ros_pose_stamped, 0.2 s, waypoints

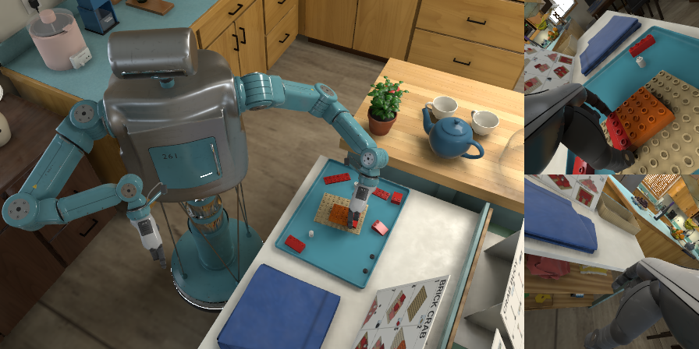R 352 -122 983, 0 0 -100, 99 16 0, 54, tips 15 0 124, 16 95 125, 6 43 74. L 285 509 852, -1 -1 -100, -84 55 0, 42, tips 15 -9 124, 15 -87 125, 6 -45 63. Base. Camera 1050 115 2130, -62 8 -78, 19 98 -6
right_pose: {position: {x: 0.3519, y: -0.1225, z: 0.9830}, orientation: {x: 0.649, y: 0.761, z: 0.002, w: 0.000}}
right_gripper: {position: 0.0543}
right_thumb: {thumb_x: 0.0153, thumb_y: -0.0003, thumb_z: 0.1241}
right_index: {index_x: 0.0156, index_y: 0.0945, index_z: 0.1250}
right_middle: {middle_x: 0.0062, middle_y: 0.0434, middle_z: 0.0744}
left_pose: {position: {x: 0.2851, y: 0.5088, z: 0.8523}, orientation: {x: 0.475, y: -0.880, z: 0.003, w: 0.007}}
left_gripper: {position: 0.0418}
left_thumb: {thumb_x: 0.0149, thumb_y: -0.0093, thumb_z: 0.1242}
left_index: {index_x: 0.0147, index_y: -0.0875, index_z: 0.1251}
left_middle: {middle_x: 0.0063, middle_y: -0.0447, middle_z: 0.0628}
base: {forward: 0.0000, left: 0.0000, turn_left: 0.000}

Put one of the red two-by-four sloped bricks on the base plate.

right_pose: {position: {x: 0.3520, y: -0.1221, z: 0.9829}, orientation: {x: 0.648, y: 0.762, z: 0.000, w: 0.000}}
right_gripper: {position: 0.0550}
right_thumb: {thumb_x: 0.0153, thumb_y: -0.0005, thumb_z: 0.1240}
right_index: {index_x: 0.0156, index_y: 0.0950, index_z: 0.1250}
right_middle: {middle_x: 0.0062, middle_y: 0.0434, middle_z: 0.0742}
left_pose: {position: {x: 0.2867, y: 0.5088, z: 0.8651}, orientation: {x: 0.475, y: -0.880, z: 0.004, w: 0.007}}
left_gripper: {position: 0.0531}
left_thumb: {thumb_x: 0.0149, thumb_y: -0.0003, thumb_z: 0.1242}
left_index: {index_x: 0.0147, index_y: -0.0953, index_z: 0.1252}
left_middle: {middle_x: 0.0063, middle_y: -0.0432, middle_z: 0.0683}
